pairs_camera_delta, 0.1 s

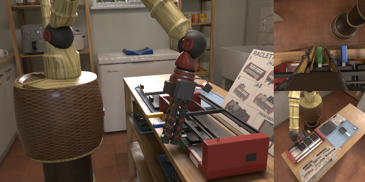R 97 133 793, -21 95 22, -18 -26 95, 36. Camera 408, -4 -96 -28

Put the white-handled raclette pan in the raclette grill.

position x=+2 y=-48 z=-13 rotation rx=+0.0 ry=-2.5 rz=-0.6
